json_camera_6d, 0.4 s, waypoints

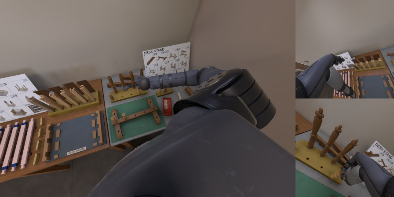R -68 -88 799, -3 40 91, -30 -88 38, 0, tips 15 36 124, 16 55 125, 7 44 64, -10 41 57, -22 40 52. L -499 -71 249, 0 48 88, 65 67 -36, 96, tips 15 12 123, 21 -106 124, 4 -106 125, -13 -107 122, -28 -104 102. Base. Head -41 62. Camera 801, 0 -48 -88
{"right": {"position": [-0.068, -0.088, 0.799], "rotation": [-0.954, 0.261, -0.144, -0.297, -0.877, 0.378], "gripper": 0.000, "thumb": [0.015, 0.036, 0.124], "index": [0.016, 0.055, 0.125], "middle": [0.007, 0.044, 0.064], "ring": [-0.010, 0.041, 0.057], "little": [-0.022, 0.040, 0.052]}, "left": {"position": [-0.499, -0.071, 0.249], "rotation": [0.758, -0.574, 0.311, 0.652, 0.666, -0.362], "gripper": 0.096, "thumb": [0.015, 0.012, 0.123], "index": [0.021, -0.106, 0.124], "middle": [0.004, -0.106, 0.125], "ring": [-0.013, -0.107, 0.122], "little": [-0.028, -0.104, 0.102]}, "base": [0.000, 0.000, 0.000], "head": [-0.710, 1.074]}

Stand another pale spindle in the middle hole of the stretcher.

{"right": {"position": [-0.080, -0.017, 0.736], "rotation": [-0.954, 0.262, -0.144, -0.297, -0.876, 0.379], "gripper": 0.000, "thumb": [0.016, 0.044, 0.122], "index": [0.017, 0.047, 0.123], "middle": [0.007, 0.045, 0.062], "ring": [-0.011, 0.042, 0.056], "little": [-0.021, 0.041, 0.052]}, "left": {"position": [-0.499, -0.070, 0.249], "rotation": [0.758, -0.574, 0.310, 0.652, 0.666, -0.361], "gripper": 0.096, "thumb": [0.015, 0.012, 0.123], "index": [0.021, -0.106, 0.124], "middle": [0.004, -0.106, 0.125], "ring": [-0.013, -0.107, 0.122], "little": [-0.028, -0.104, 0.102]}, "base": [0.000, 0.000, 0.000], "head": [-0.708, 1.073]}
